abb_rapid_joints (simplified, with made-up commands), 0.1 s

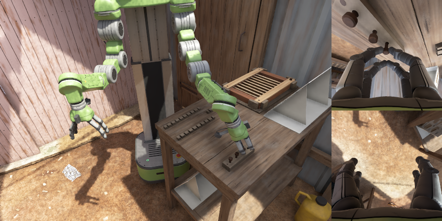R joints 15 5 71 40 112 157 16, 543 -321 121, 0 0 -100, 15 99 0, 126, tips 18 -74 147, 18 74 147, -18 74 147, -18 -74 147. L joints 4 45 17 37 117 112 128, 693 348 62, 8 45 -89, -99 17 0, 9, tips 18 10 146, 18 -14 146, -18 -5 146, -18 5 146. Torso joints 678. Base. Camera 1262 -18 722, -81 5 -59, 12 99 -7
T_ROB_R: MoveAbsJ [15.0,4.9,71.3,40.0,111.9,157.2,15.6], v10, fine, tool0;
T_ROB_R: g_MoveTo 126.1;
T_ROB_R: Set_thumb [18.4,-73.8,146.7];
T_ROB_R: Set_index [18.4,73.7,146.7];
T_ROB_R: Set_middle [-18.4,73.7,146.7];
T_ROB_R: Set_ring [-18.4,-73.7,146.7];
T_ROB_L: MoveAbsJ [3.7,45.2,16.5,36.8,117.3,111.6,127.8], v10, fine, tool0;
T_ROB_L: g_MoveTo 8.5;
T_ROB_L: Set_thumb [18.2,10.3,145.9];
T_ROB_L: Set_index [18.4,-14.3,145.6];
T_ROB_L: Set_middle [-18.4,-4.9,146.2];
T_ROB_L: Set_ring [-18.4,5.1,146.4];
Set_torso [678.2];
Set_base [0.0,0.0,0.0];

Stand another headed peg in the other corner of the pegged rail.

T_ROB_L: MoveAbsJ [3.7,44.9,17.8,37.1,116.6,113.4,126.5], v60, fine, tool0;
T_ROB_L: g_MoveTo 0.0;
T_ROB_L: Set_thumb [18.1,-10.8,134.9];
T_ROB_L: Set_index [18.4,15.1,129.4];
T_ROB_L: Set_middle [-18.4,26.0,125.9];
T_ROB_L: Set_ring [-18.4,-26.0,126.0];
Set_base [0.1,0.0,0.0];
